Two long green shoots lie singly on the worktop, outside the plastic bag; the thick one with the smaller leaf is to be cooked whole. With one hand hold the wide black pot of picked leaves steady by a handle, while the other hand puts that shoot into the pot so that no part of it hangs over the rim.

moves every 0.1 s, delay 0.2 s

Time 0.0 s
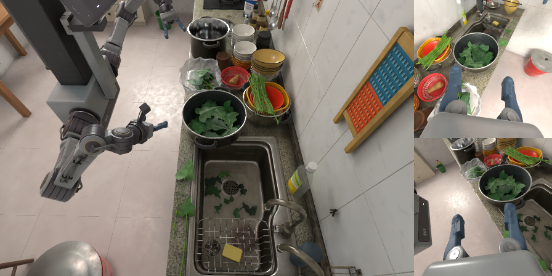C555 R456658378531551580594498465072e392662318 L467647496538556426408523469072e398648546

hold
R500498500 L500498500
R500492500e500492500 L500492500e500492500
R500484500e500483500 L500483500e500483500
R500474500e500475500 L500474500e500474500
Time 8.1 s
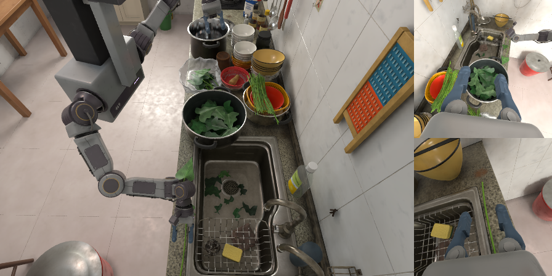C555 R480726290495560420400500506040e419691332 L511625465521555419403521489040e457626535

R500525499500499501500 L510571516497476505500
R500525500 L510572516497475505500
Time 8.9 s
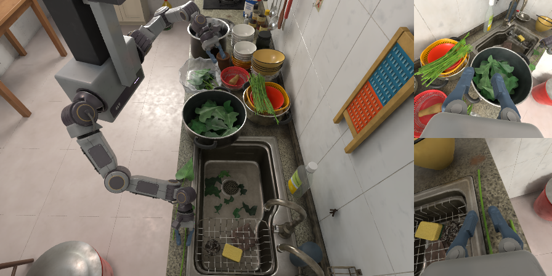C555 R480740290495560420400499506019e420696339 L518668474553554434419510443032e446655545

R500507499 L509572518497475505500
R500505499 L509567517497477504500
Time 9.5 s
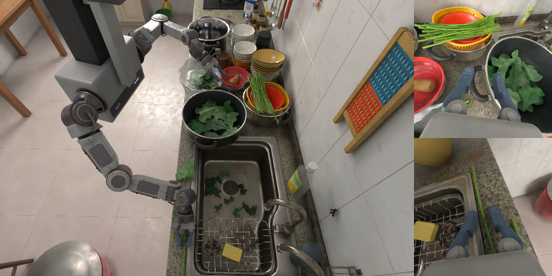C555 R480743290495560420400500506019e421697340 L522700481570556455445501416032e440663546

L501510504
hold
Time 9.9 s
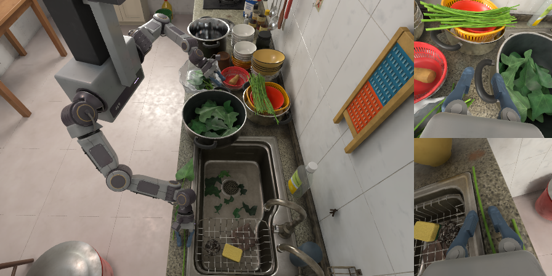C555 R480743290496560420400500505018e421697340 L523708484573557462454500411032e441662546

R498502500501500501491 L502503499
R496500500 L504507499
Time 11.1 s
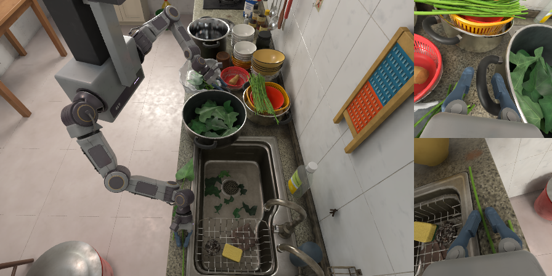C555 R479743289496560420400500505005e419697340 L526718482573557464456500410032e455651542

R498501501500500500497
L499500500500500500477
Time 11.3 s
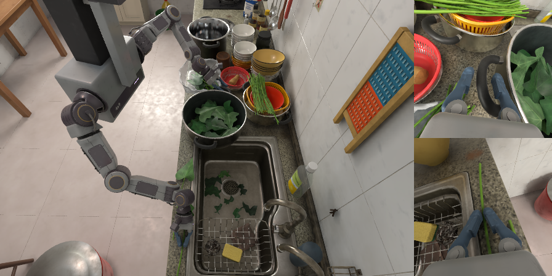C555 R479743289496560420400500505003e419697340 L526719482573557464456500410032e456650541

hold
R499501500500500500509
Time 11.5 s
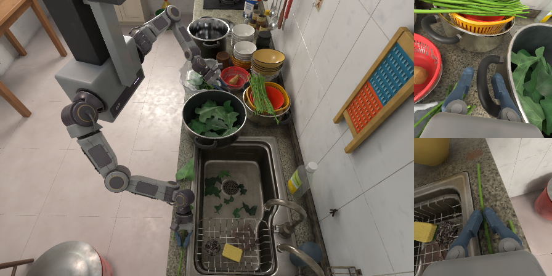C555 R479743289496560420400500505002e419698340 L526719482573557464456500410032e456650541

R499501500500500500490
hold
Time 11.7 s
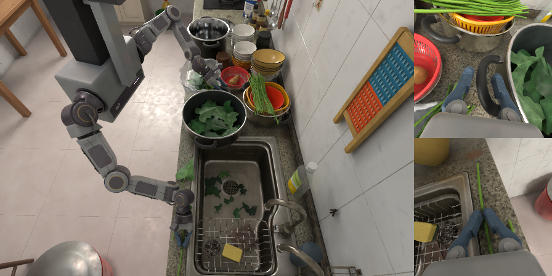C555 R479743289496560420400500505002e419698340 L526719482573557464456500410027e456650541

R499501500500500500508
hold
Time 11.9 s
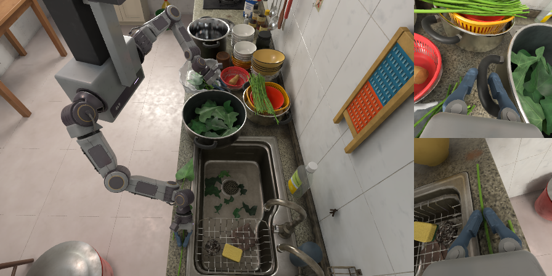C555 R479743289496560420400500505002e419698340 L526719482573557464456500410019e456650541

hold
hold
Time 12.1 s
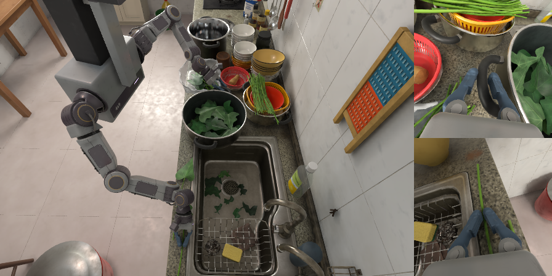C555 R479743289496560420400500505002e419698340 L526719482573557464456500410018e456650541

hold
hold
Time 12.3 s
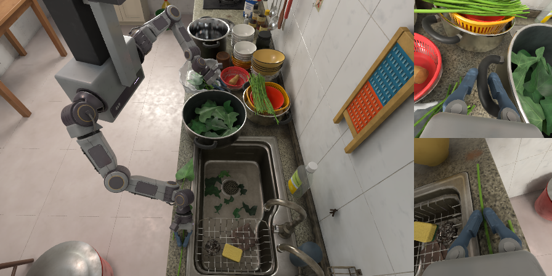C555 R479743289496560420400500505003e419698340 L526719482574557464456500410018e456650541

hold
hold
hold
L499500500
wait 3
R499499500
R499496501
R500490502
R501482503500499500500
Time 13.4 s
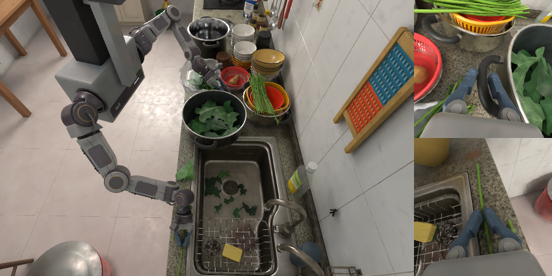C555 R479743289496560420400500505003e419698340 L526719482574557464456500410018e456651541

R503473506500497500500
R504464509500496500500
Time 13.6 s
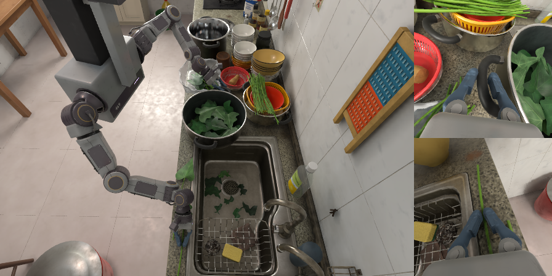C555 R479742290496560420400500505003e418697338 L526719482574557464457500410018e456650541

R505459512500495500500
R506458514500495501500
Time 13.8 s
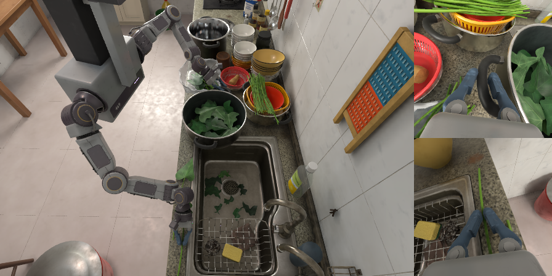C555 R479738291497560420400500503003e417695336 L526719482574557464457500410018e456650541

R505464512500495501500
R504473510
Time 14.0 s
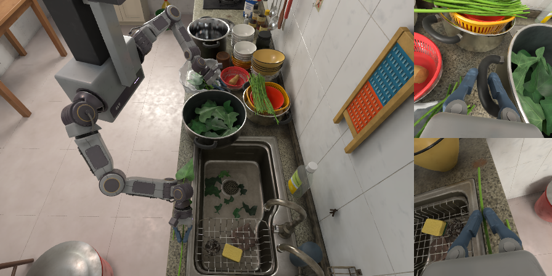C555 R480731293500560420400500501003e416692332 L526719482574557464457500410018e456650541

R502483506500498500500
hold
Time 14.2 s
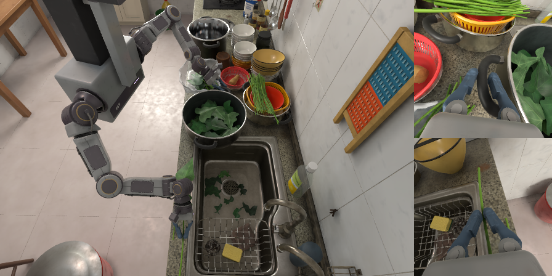C555 R481725295501560420400500498003e416690330 L526719482574557464457500410018e456651541

hold
hold
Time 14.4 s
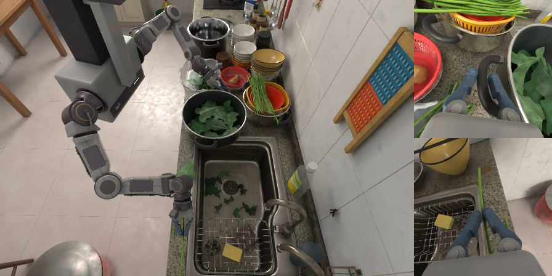C555 R481723295502560420400500497003e416689329 L526719482574557464457500410018e456651541

hold
R501497504500498500500
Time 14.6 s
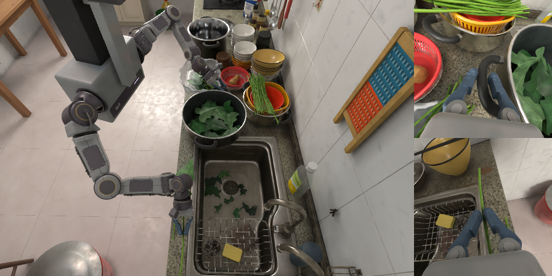C555 R481722296502560420400500497003e416689329 L526719482574557464457500410018e456651541

R503494510500496500500
R507489520500492500500
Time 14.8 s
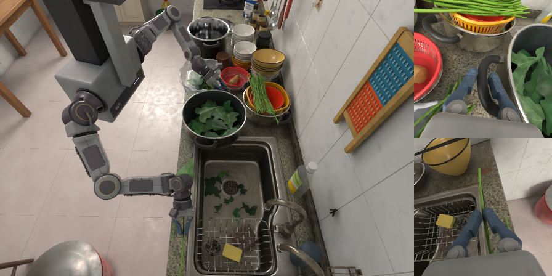C555 R481722296503560420400500497003e416688329 L526719482574557464457500410018e456651541

R510483530500488500500
R515477542500483500500
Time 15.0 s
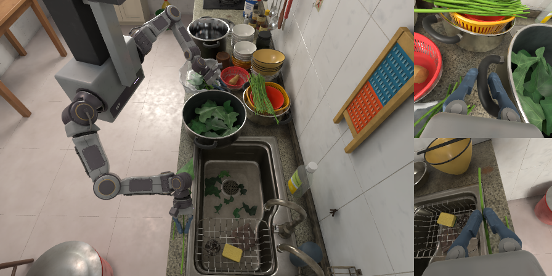C555 R482721297504560420400500494003e416688329 L526719482574557464457500410018e456650541

R518472551500479501500
R521468558500477501500
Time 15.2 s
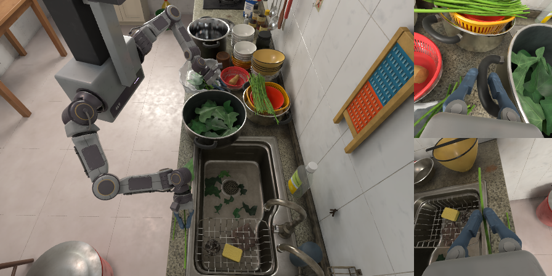C555 R483719302510560421401500488003e416687327 L526719482574557464457500410018e456650541

R522466562500475500500
R521466564501475500500
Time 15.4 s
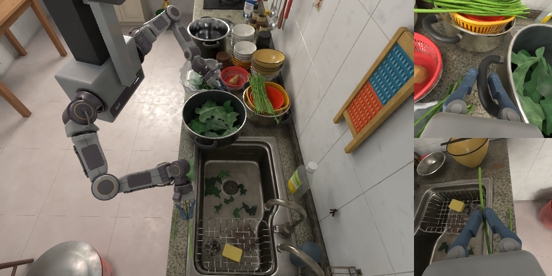C555 R486714310518560422403500477003e416684326 L526719482574557464457500410018e456650541

R521468565501474500500
R520473566500474500500
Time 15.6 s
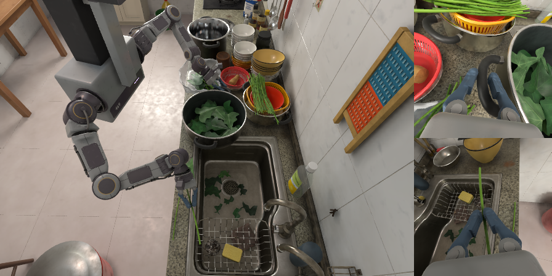C555 R490708322531560426408500461003e419680325 L526719482574557464457500410018e456650541

R519478568500474500500
R518484570500473500500
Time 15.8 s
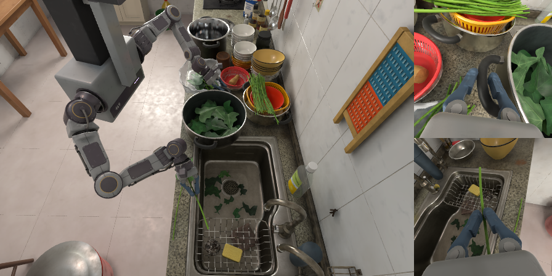C555 R493703332540560431414500449003e422679326 L526719482574557464457500410018e456650541

R517489571500473501500
R516494572500473501500
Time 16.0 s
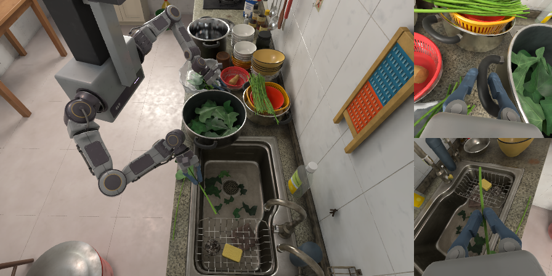C555 R496701340547560436419500441003e424679327 L526719482574557464457500410018e456650541

R515496573501473500500
R514497574501473500500
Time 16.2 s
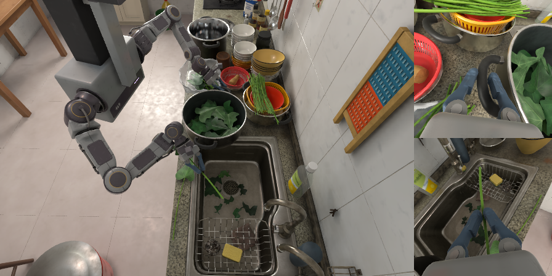C555 R499699353557560445431499428003e429680331 L526719482574557464457500410018e456650541

R514498574501473500500
R513498574500473500500
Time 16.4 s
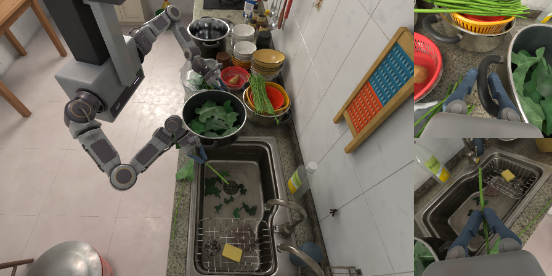C555 R500699362563561451439499421002e430681333 L526719482574557464457500410018e456650541

R513498574500473500500
R513498574501472500500
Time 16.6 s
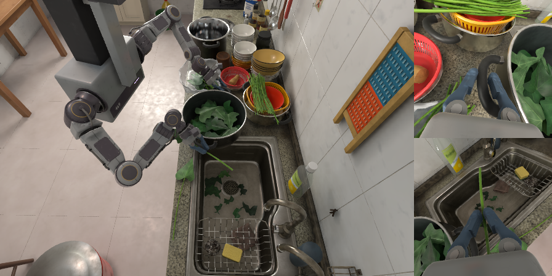C555 R502698373569561461451499413002e434682337 L526719482574557464457500410018e456650541

R513498574501472500500
R513498574501473500500
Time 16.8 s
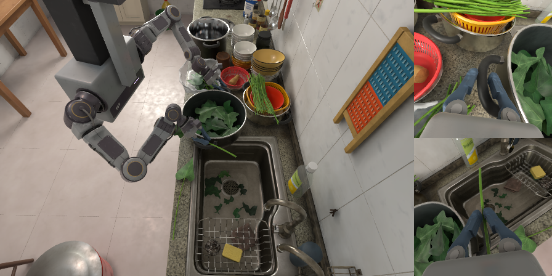C555 R505698387574561473467499406002e437687345 L526719482574557464457500410018e456650541

R513498573501474500500
R512502571500475501500
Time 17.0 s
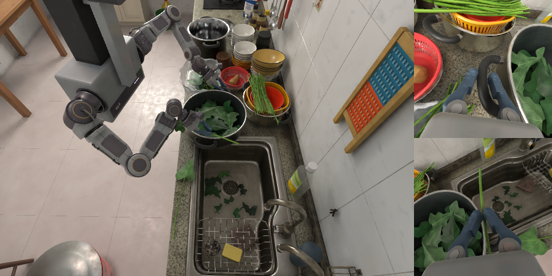C555 R507698399577562485481499402002e438691353 L526719482574557464457500410018e456650541

R512507567500477502500
R511516562500480504500
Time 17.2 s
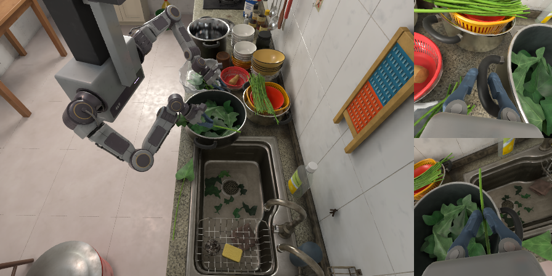C555 R509698407578562492491499400002e438693357 L526719482574557464457500410018e456650541

R510523557500484506500
R509532548500488507500
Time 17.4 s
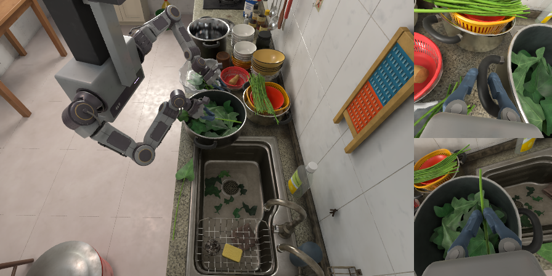C555 R510699417578563502503499400002e437697367 L526719482574557464457500410018e456650541

R508537540500491507500
R506541528500493507500
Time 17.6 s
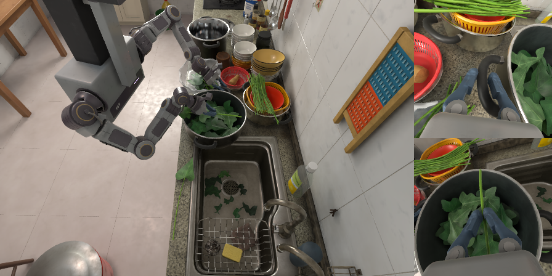C555 R512702426575565508511499401002e436700375 L526719482574557464457500410018e456650541

R504542520500496507500e492504517
R502541511e494504507
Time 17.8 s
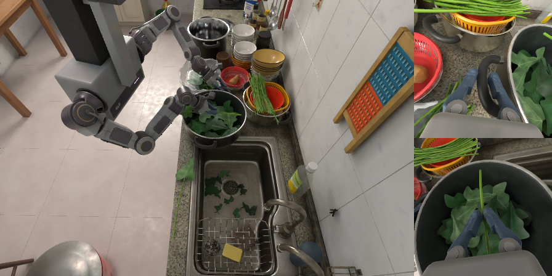C555 R513708432572568511516499401002e434701382 L526719482574557464457500410018e456650541

R501538506500499504500e495504501
R500535502e493505500
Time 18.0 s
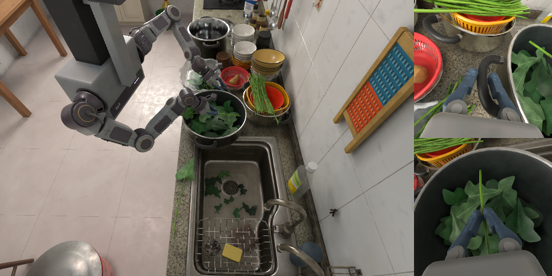C555 R514716435569571512518499402002e433702386 L526719482574557464457500410018e456651541

R499531500500499501500
R499528500
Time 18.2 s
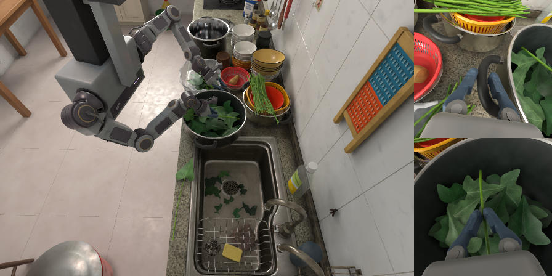C555 R514720436568572512518499402002e432702386 L526719482574557464457500410018e456651541

R498526499500500499500
R498523500500500498500
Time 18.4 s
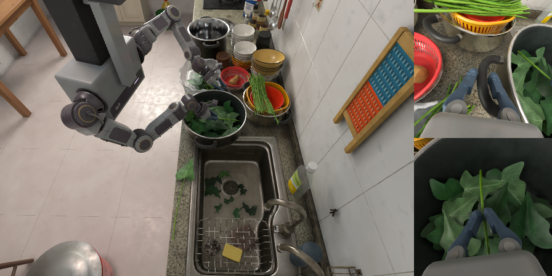C555 R514725436568572513519500402002e431703386 L526719482574557464457500410018e456651541

R498520499
R499514500
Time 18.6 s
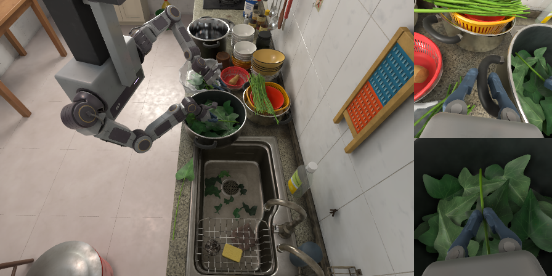C555 R514729436568572513519499402002e430703386 L526719482574557464457500410018e456651541

R499510499
hold
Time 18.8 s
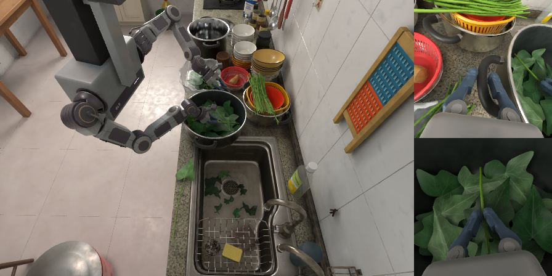C555 R514732436569571513519499402002e429704386 L526719482574557464457500410018e456651541

hold
R500501500
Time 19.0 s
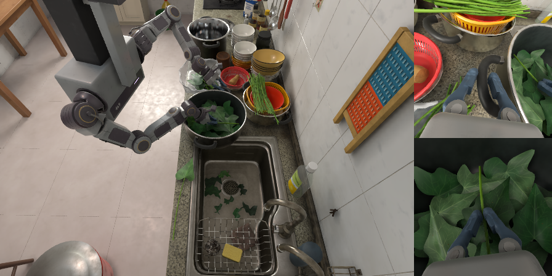C555 R514733436569571513519499402002e429704386 L526719482574557464457500410018e456651541

hold
hold
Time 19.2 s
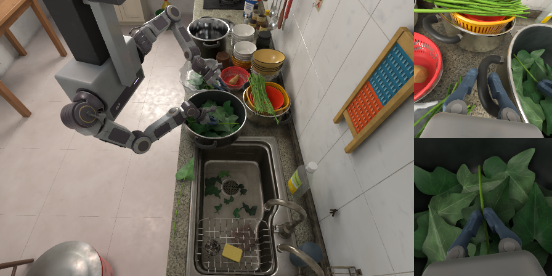C555 R514734436569571513519499402002e429704385 L526719482574557464457500410018e456651541

R500500500501500500523
hold
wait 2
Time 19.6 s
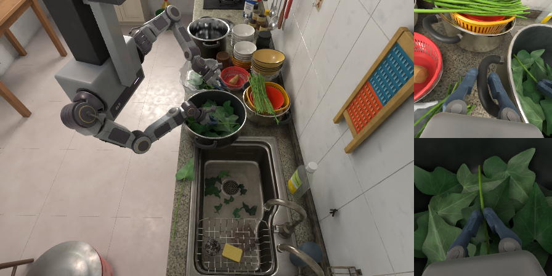C555 R514733436569571513519499402002e429704386 L526719482574557464457500410018e456651541

hold
hold
